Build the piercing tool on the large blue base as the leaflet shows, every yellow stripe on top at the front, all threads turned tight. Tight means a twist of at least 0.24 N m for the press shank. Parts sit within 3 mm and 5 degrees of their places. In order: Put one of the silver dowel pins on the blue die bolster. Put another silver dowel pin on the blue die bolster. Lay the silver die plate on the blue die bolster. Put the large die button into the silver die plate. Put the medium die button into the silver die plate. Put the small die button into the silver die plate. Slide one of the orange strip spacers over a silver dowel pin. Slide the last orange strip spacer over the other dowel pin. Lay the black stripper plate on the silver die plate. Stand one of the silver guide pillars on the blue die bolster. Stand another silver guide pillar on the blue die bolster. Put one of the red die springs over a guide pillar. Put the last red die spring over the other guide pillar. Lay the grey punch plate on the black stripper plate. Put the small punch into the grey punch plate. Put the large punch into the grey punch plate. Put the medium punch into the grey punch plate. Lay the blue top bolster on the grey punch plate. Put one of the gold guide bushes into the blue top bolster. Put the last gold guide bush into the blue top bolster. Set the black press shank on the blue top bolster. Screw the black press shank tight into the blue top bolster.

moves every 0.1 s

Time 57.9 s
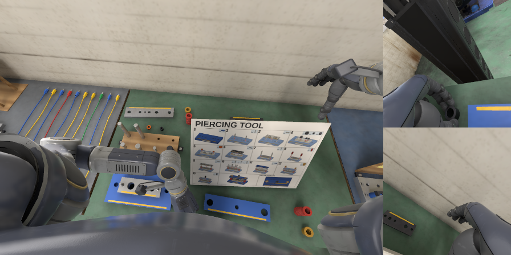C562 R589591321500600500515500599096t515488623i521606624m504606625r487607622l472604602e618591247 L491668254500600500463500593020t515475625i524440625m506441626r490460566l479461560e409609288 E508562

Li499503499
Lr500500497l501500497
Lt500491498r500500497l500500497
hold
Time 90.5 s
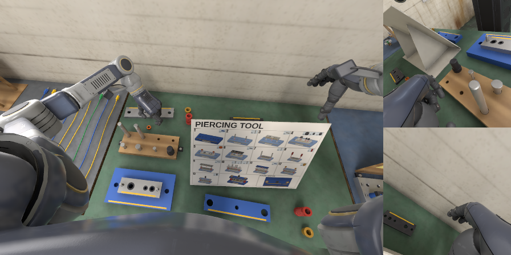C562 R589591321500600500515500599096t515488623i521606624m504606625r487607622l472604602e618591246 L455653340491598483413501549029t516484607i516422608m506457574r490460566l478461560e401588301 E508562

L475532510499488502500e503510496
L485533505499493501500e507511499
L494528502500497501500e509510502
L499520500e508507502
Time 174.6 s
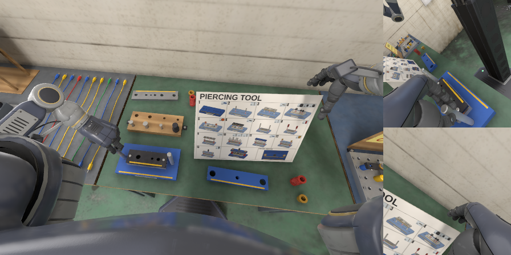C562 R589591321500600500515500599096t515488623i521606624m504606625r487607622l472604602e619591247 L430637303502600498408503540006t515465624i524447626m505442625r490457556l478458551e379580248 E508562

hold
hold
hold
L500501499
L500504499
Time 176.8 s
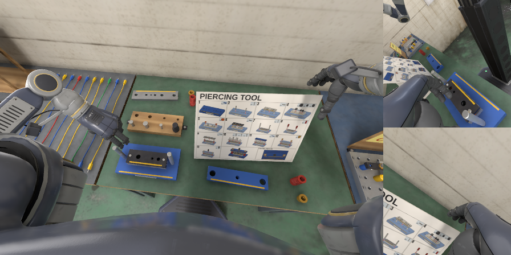C562 R589591321500600500515500599096t515488623i521606624m504606625r487607622l472604602e619591247 L436628309502600498408503538053t515488625i524420625m506419626r490460561l478460556e378577253 E508562

L538500539500494500500t500502500r500500502l500500503e505505550
L543507545500492500500r500500502l500500502e511509554
L545510546501490500500r500500502e516509552
L545511546501488500500r500500502l501500501e519508549
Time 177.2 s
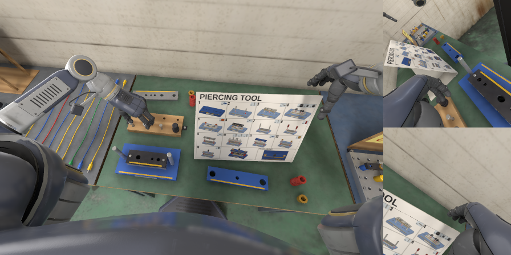C562 R589591321500600500515500599096t515488623i521606624m504606625r487607622l472604602e619591246 L455631328502600498403502526056t515488625i524418625m506418626r490460564l478461559e382580275 E508562

L545511545501487500500r500500502l501500501e523507547
L545511545502488500500r500500502e527506546
L545511546502488501500e530504544
L545511547502487501500e534503542
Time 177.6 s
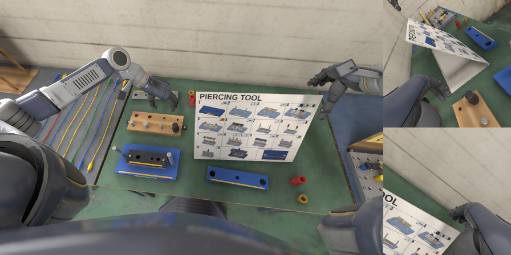C562 R589591321500600500515500599096t515488623i521606624m504606625r487607622l472604602e619591247 L475636348501600499400501508056t515488625i524418625m506418626r490460566l479461560e394582296 E508562

L545511547502488500500e538502540
L544512546501488500500e542501537
L542514544501490500500e546501534
L539516541502493500500e548502529
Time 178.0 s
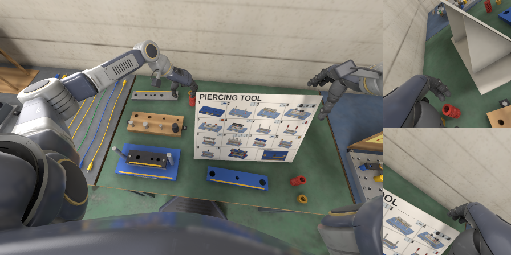C562 R589591321500600500515500599096t515488623i521606624m504606625r487607622l472604602e618591246 L495642368501600499400501492056t515488625i524418625m506418626r490460566l479461560e412582313 E508562

L529520531502495500500
L518522520
L507520509
L501514502
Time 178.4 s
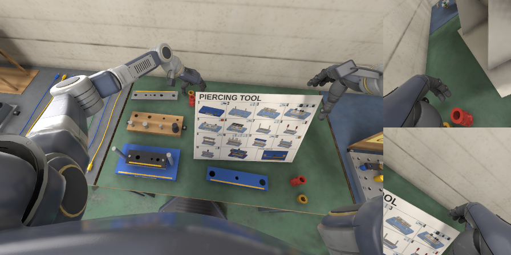C562 R589591321500600500515500599096t515488623i521606624m504606625r487607622l472604602e618591246 L502651376501600500401501489056t515488625i524418625m506418626r490460566l479461560e426585318 E508562

L498508500
hold
hold
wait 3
L498499498
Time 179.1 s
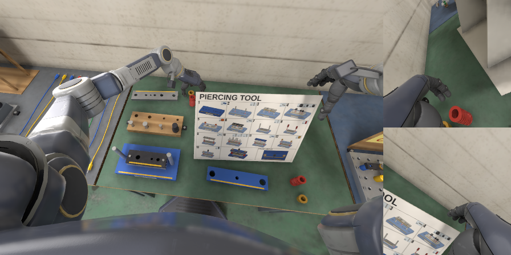C562 R589591321500600500515500599096t515488623i521606624m504606625r487607622l472604602e618591246 L502652376501600500401501489056t515488625i524418625m506418626r490460566l479461560e427586318 E508562

hold
L499499499
hold
hold
L499506499500500501500t500495500i500505500m500505500
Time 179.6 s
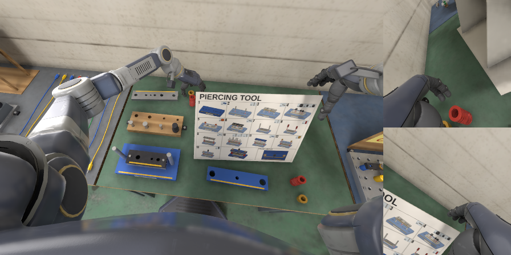C562 R589591321500600500515500599096t515488623i521606624m504606625r487607622l472604602e618591246 L502652376501600500401501489055t515488625i524418625m506418626r490460566l479461560e427586318 E508562

L500514499
L500516499t500495500i500505500m500505500
L499513499t500496500i500505500m500506500
L499507499t500496500i500505500m500505500
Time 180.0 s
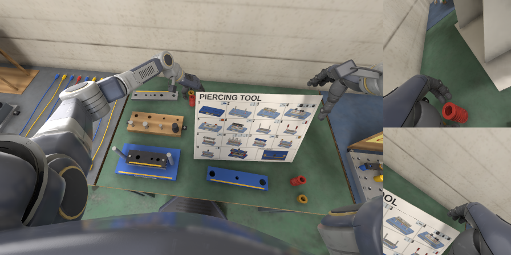C562 R589591321500600500515500599096t515488623i521606624m504606625r487607622l472604602e618591246 L502659376500600500401500489042t515482625i524425625m506426626r490460566l479461560e429589317 E508562

Lt500496500i500505500m500506500
Lt500496500i500505500m500506500
Lt500495500i500505500m500506500
Lt500495500i500505500m500506500
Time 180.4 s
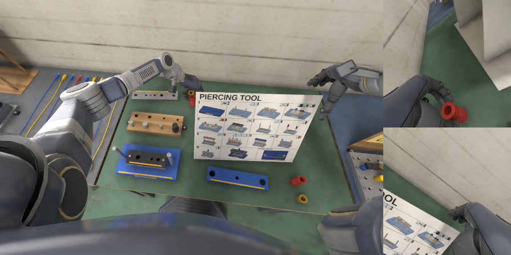C562 R589591321500600500515500599096t515488623i521606624m504606625r487607622l472604602e618591246 L502659376500600500401500489030t515477625i524432625m506433626r490460566l479461560e430589317 E508562

Lt500495500i500505500m500506500
Lt500495500i500505500m500506500
Lt500498500i500505500m500501500
Lt500496499i500501500m500502499
Lt500490498i499503499m500505498r500500498l500500499
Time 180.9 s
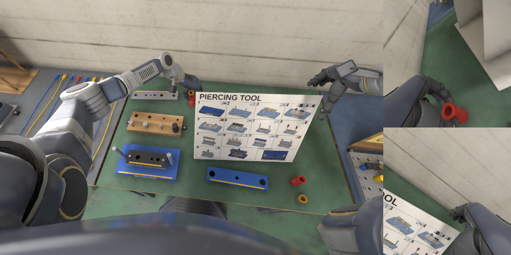C562 R589591321500600500515500599096t515488623i521606624m504606625r487607622l472604602e618591246 L502659376500600500401500489025t515475625i524436626m506436626r490460566l479461560e429589317 E508562

Lt501485496i499505498m500507497r500500497l500500497
Lt501489497i499505498l501500497
Lr500500497
Lr500500497l501499498
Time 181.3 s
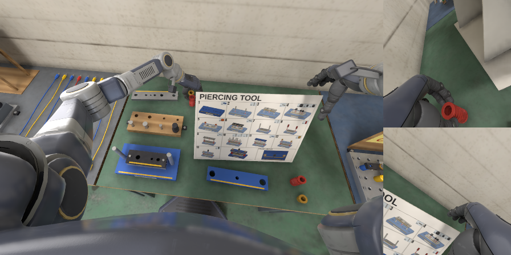C562 R589591321500600500515500599096t515488623i521606624m504606625r487607622l472604602e618591246 L502659376500600500401500489023t516474624i524435625m506437626r490460563l479461557e430589317 E508562

L500498498m500506498l500500498
L500493498r500500497l500500498
L499488499t500489498l500500498e497492504
L496481496r500499497l500499498
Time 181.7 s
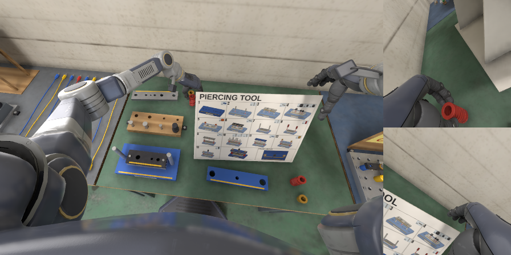C562 R589591321500600500515500599096t515488623i521606624m504606625r487607622l472604602e618591246 L502656376500600500401500489023t516474624i524435625m506436626r490460560l479460554e428588317 E508562

L491476491500501500500
L482473482499504500500t500487497i499505499r500499498l500499498
L474473473499507500500t501486496i499506498m500507497r500499498
L467476465500511500500t501485496m500508497e463493483
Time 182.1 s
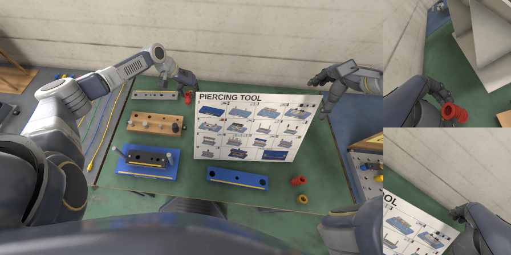C562 R589591321500600500515500599096t515488623i521606624m504606625r487607622l472604602e618591246 L495645369500600500400500495023t515474625i524435625m506436626r490459557l478459552e417584314 E508562

L462478460500515500500r499499499l500499499e463493479
L460479459499518500500r499498499e467494478
L461480458499520500500e471494478
L461480458499522500500e473493478
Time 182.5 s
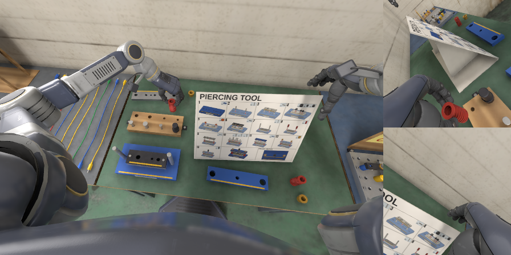C562 R589591321500600500515500599096t515488623i521606624m504606625r487607622l472604602e618591246 L478637352500600501402500520023t516473624i524435625m507436626r490457556l478458551e401582304 E508562

L461480458499522500500e475491478
L461480459499521500500e477490477
L461479459499521500500e479489477
L460479458499522500500e480488476
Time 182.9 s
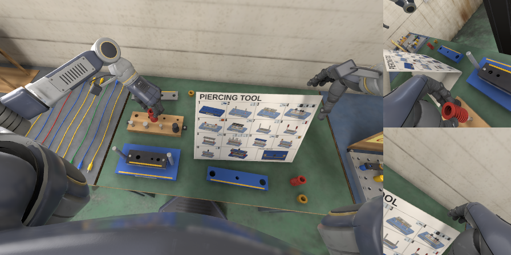C562 R589591321500600500515500599096t515488623i521606624m504606625r487607622l472604602e618591246 L461628334500600501413500550023t516473624i524435625m507436626r490457556l478458551e390578293 E508562

L461480458499522500500e481489474
L461480458499520500500e482488472
L461480459499518500500e483485470
L463483461499515500500e482471468
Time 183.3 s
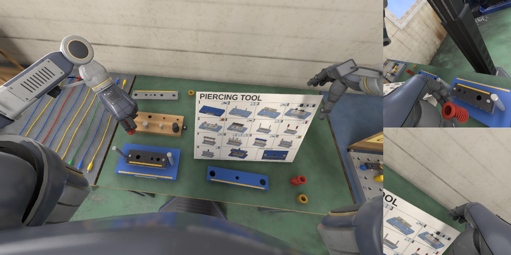C562 R589591321500600500515500599096t515488623i521606624m504606625r487607622l472604602e619591247 L444619316500600501432500573023t516473624i524435625m507436626r490457556l478458551e381572279 E508562

L466488464499511501500e483462467
L473498471499506501500e489475471
L482508480499503500500e494492478
L491512489
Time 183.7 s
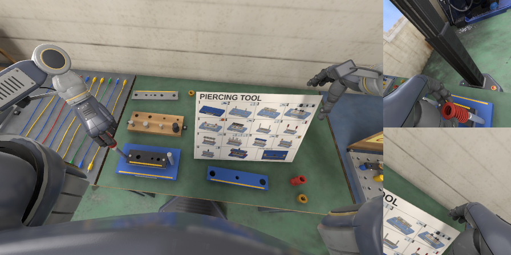C562 R589591321500600500515500599096t515488623i521606624m504606625r487607622l472604602e619591247 L432618304500600500440500580023t516473624i524435625m507436626r490457556l478458551e376562267 E508562

L497511496
L499506499
hold
L500499499
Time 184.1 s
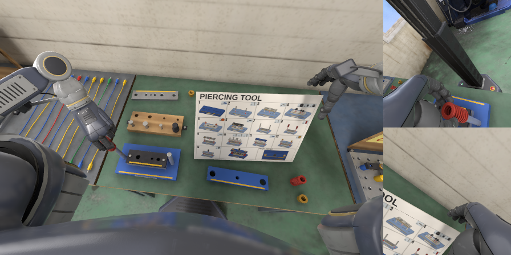C562 R589591321500600500515500599096t515488623i521606624m504606625r487607622l472604602e619591247 L431621303500600499441500580023t516473624i524435625m507436626r490457556l478458551e376563265 E508562

hold
hold
hold
L501499499
L502500499
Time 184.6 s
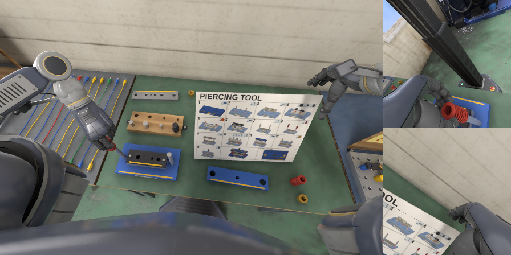C562 R589591321500600500515500599096t515488623i521606624m504606625r487607622l472604602e619591247 L431621303500600499440500580023t516473624i524435625m507436626r490457556l478458551e376563266 E508562

hold
L500499499
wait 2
L500501499501500500500
L500504499502500500500
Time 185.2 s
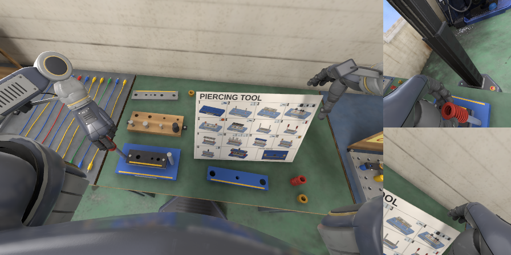C562 R589591321500600500515500599096t515488623i521606624m504606625r487607622l472604602e619591247 L431622303500600500441500580023t516473624i524435625m507436626r490457556l478458551e376563266 E508562

L500505498502500500500
L500505498
L500504499
L500503499
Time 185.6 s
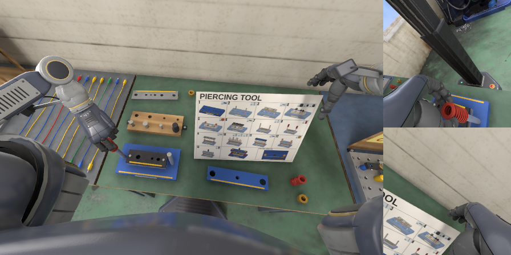C562 R589591321500600500515500599096t515488623i521606624m504606625r487607622l472604602e619591247 L431624303500600502441498580023t516473624i524435625m507436626r490457556l478458551e376565265 E508562

hold
hold
hold
hold
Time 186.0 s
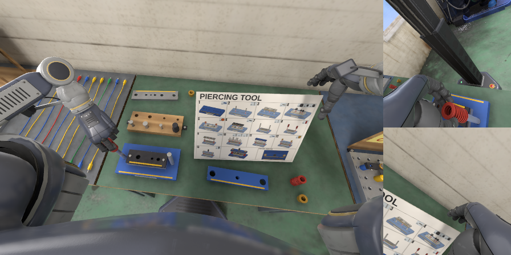C562 R589591321500600500515500599096t515488623i521606624m504606625r487607622l472604602e619591247 L431625303500600502441498580023t516473624i524435625m507436626r490457556l478458551e376565265 E508562

L500503499
L500507499
L500514499
L500521499e501507501
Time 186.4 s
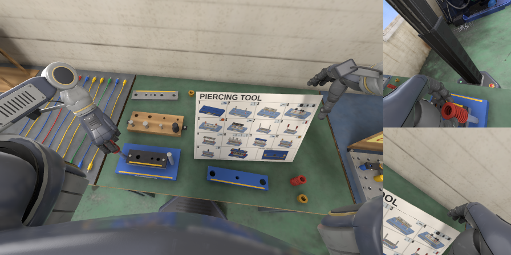C562 R589591321500600500515500599096t515488623i521606624m504606625r487607622l472604602e619591247 L431630303500600502440498580023t516473624i524435625m507436626r490457556l478458551e376567265 E508562

L500526499
L500529499
L500530499
L500528499
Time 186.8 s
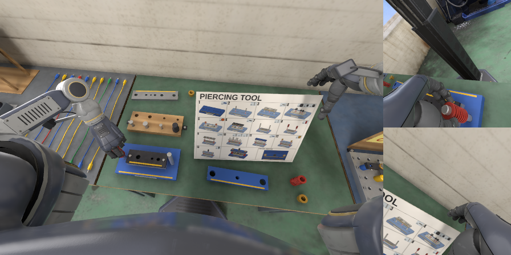C562 R589591321500600500515500599096t515488623i521606624m504606625r487607622l472604602e619591247 L431643303500600501440499580023t516473624i524435625m507436626r490457556l478458551e378573265 E508562

L500523499
L500519499e503507504
L500513499
L500509499
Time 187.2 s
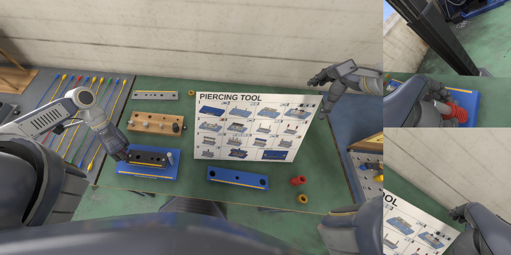C562 R589591321500600500515500599096t515488623i521606624m504606625r487607622l472604602e619591247 L431651303500600502441499580023t516473624i524435625m507436626r490457556l478458551e379577266 E508562

L500506499
L500504499i499506499m499509496
hold
hold
